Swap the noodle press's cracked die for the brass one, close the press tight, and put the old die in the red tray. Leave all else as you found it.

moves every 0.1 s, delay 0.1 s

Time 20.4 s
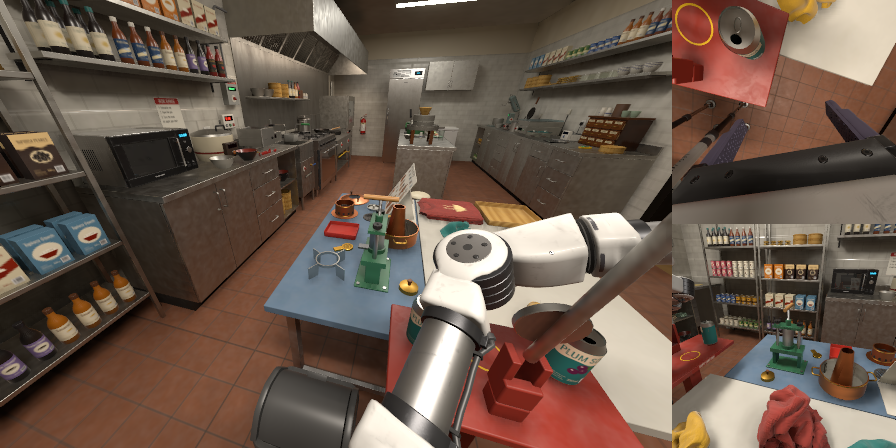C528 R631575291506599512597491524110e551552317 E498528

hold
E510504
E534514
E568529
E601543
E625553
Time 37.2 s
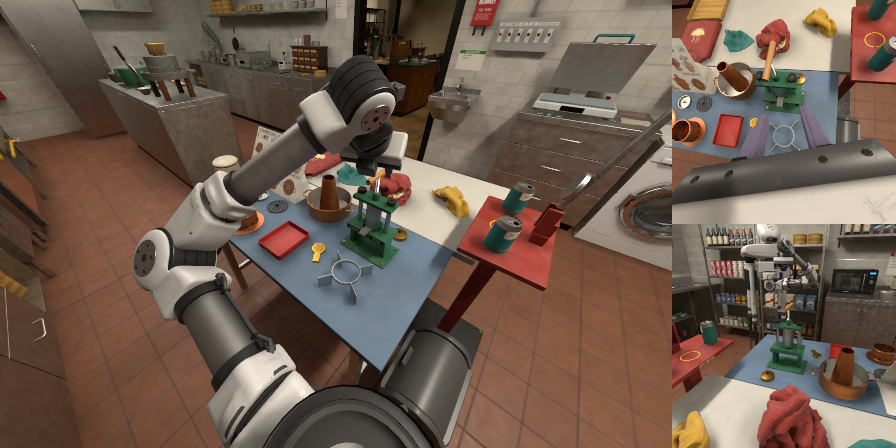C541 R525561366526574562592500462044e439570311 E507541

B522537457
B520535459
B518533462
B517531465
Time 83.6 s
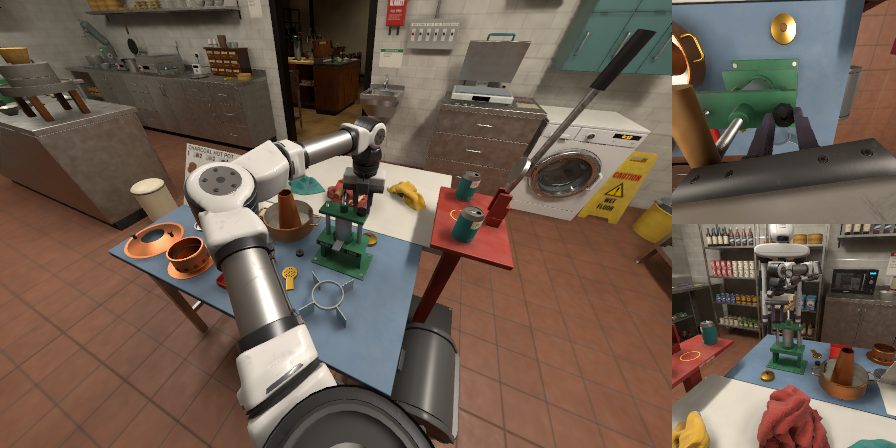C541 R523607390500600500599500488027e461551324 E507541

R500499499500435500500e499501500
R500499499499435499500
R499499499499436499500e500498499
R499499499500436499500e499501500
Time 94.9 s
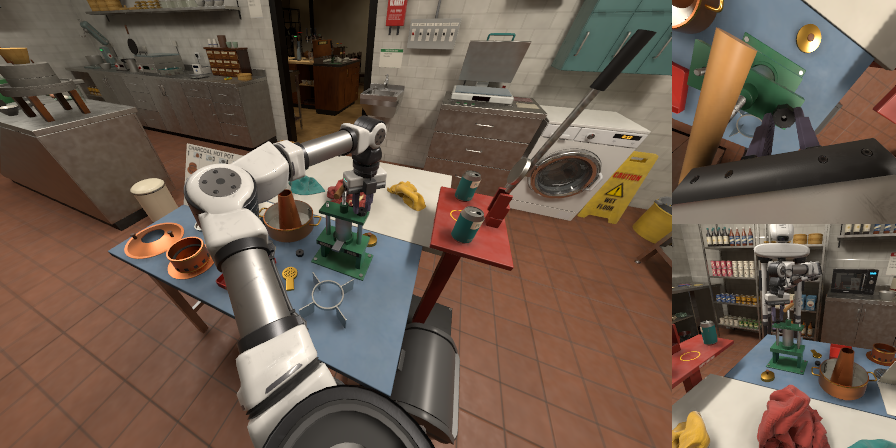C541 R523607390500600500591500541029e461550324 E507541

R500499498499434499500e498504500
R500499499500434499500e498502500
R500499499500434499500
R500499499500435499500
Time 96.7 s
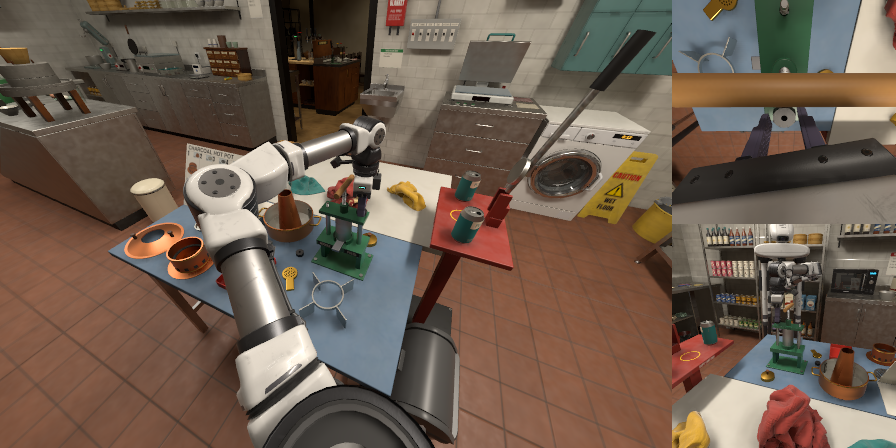C541 R523607390501600500531500595037e460551324 E507541

R500500500501565500500
R500500500501565500500
R500500500501565501500
R500500500500565501500
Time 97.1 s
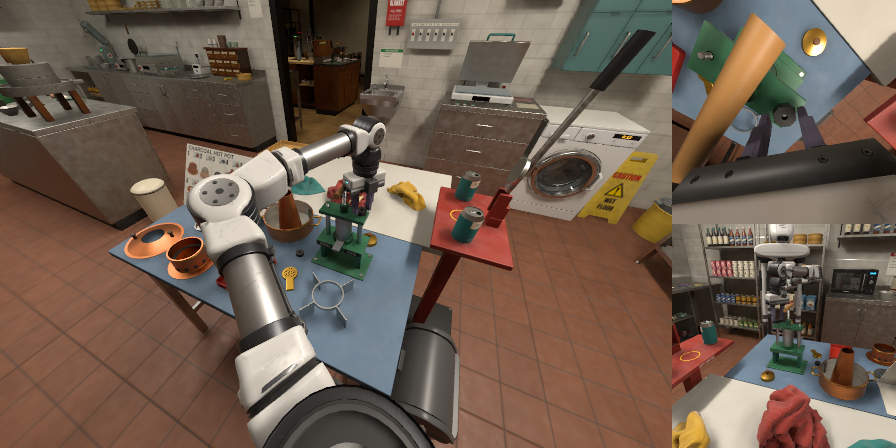C541 R523607390501600500594499535037e459556325 E507541

R500501500500565500500
R500500500500565500500
R500500500500565500500
R500500500500565501500
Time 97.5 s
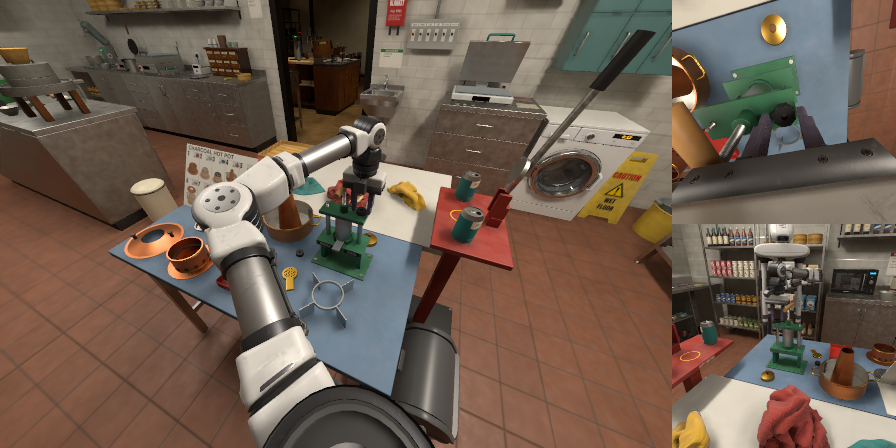C541 R523607390500600500586500449037e459560326 E507541

R500501500500564500500
R500501500500564500500
R500500500500565500500
R500500500500565500500
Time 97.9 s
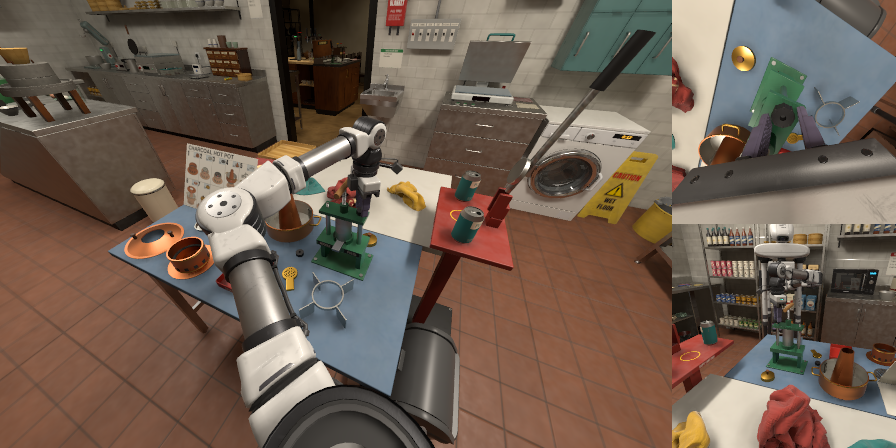C541 R523607390500600500514500401037e459563327 E507541

R500500500500565500500e500510502
R500500500501565500500
R500500500501565500500e500495499
R500500500500560501480
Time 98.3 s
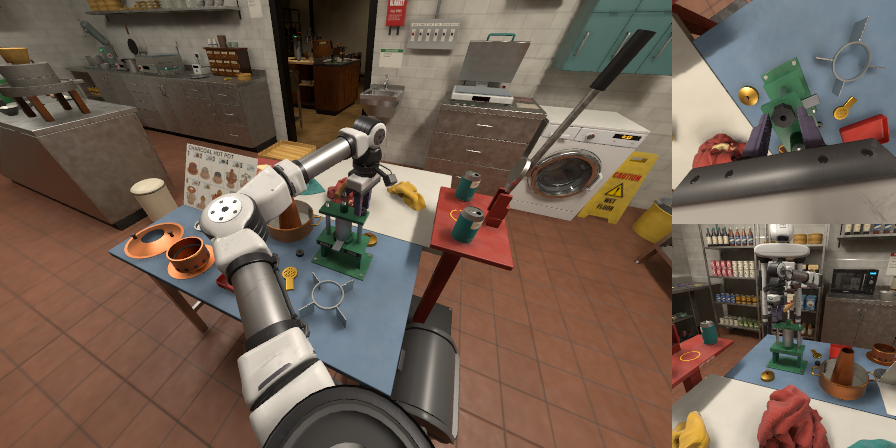C541 R523607390500600500431500428037e459566328 E507541

R499500500500540501500
R500500500
R500500500500503500500
hold
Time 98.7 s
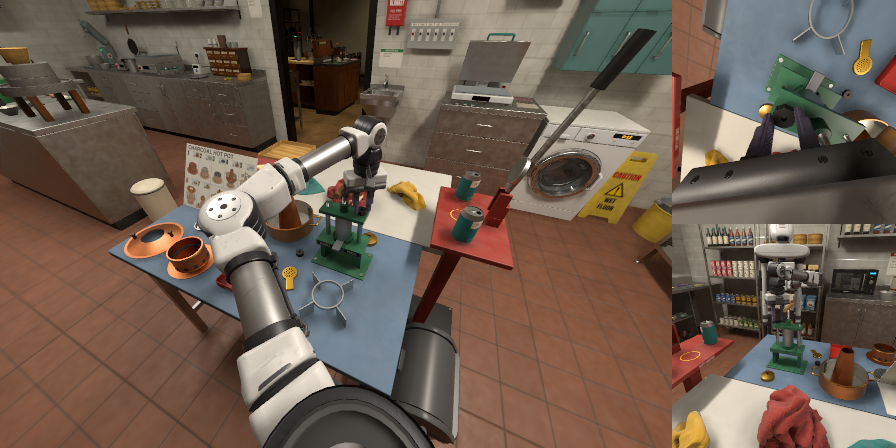C541 R523607390500600500403500477029e459564327 E507541

hold
R499500500500496500500
R499500500500475500500
R499500500500452500500
R499500500500438500500
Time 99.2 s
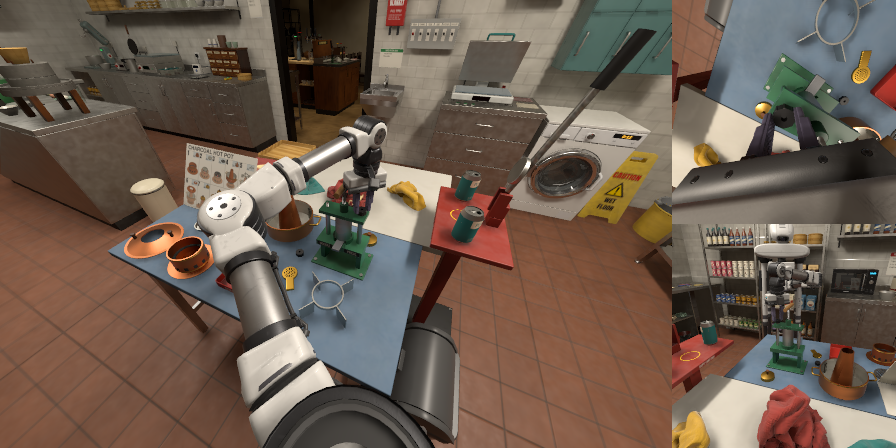C541 R523607390500600500409500458029e459564327 E507541

R499500500500435500500
R499500500500434500500
R499500500500434499500
R499500499500434499500
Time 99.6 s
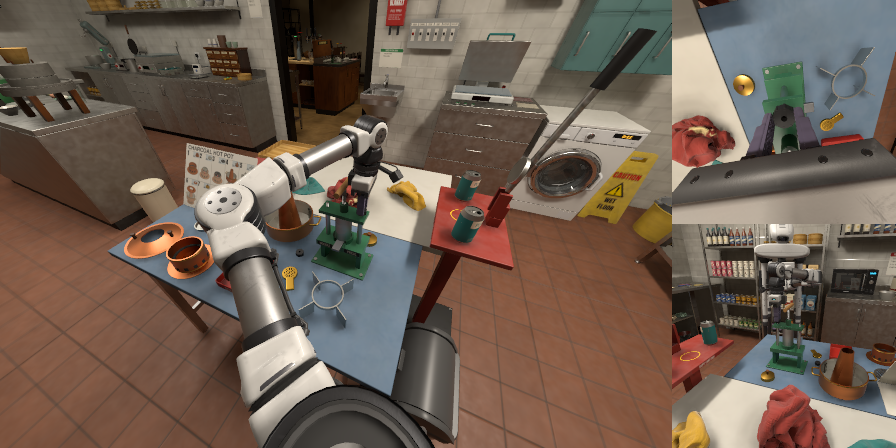C541 R523607390499600500475500403029e460561327 E507541

R498500499500434500500
R498500499499434500500
R499500499499434500500
R499500499499435500500
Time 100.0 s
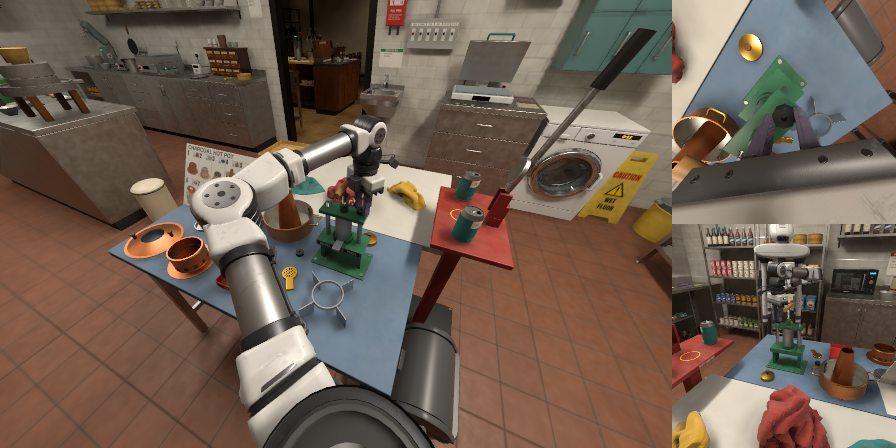C541 R523607390500600500561500420029e460557326 E507541

R499500498499435500500
R499500498499434500500
R499500498499434499500
R499500498499434499500e500492497
